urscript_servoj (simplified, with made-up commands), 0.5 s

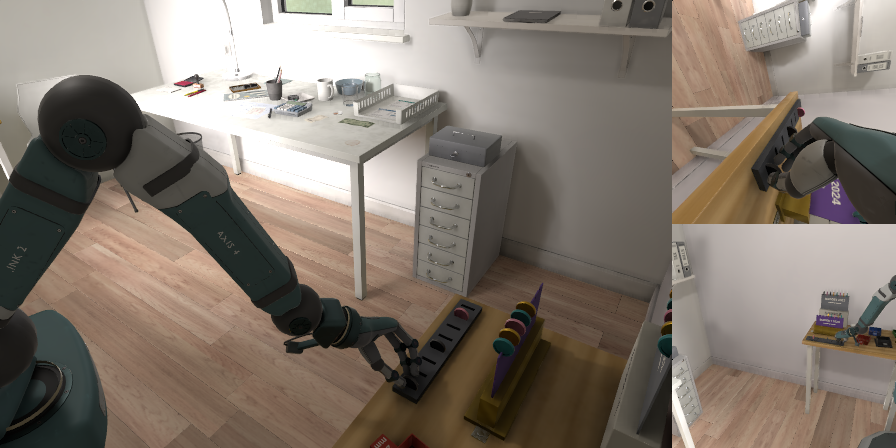R joints 23 33 122 -26 -53, 569 -241 34, 18 -60 -78, 96 28 0, 12, tips 15 33 124, 21 61 125, 4 61 125. Torso joints 522. Base. Camera 193 -616 659, 48 70 -52, 80 -59 -5
servoj([0.4095, 0.5700, 2.1303, -0.4615, -0.9305])
rq_move(222)
set_thumb([0.015, 0.033, 0.124])
set_index([0.021, 0.061, 0.125])
set_middle([0.004, 0.061, 0.125])
set_torso([0.522])
set_base([0.000, 0.000, 0.0000])

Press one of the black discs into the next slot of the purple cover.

servoj([0.4091, 0.5796, 2.1285, -0.4696, -0.9303])
rq_move(247)
set_thumb([0.015, 0.038, 0.124])
set_index([0.021, 0.058, 0.125])
set_middle([0.004, 0.056, 0.125])
set_base([0.000, 0.000, 0.0003])
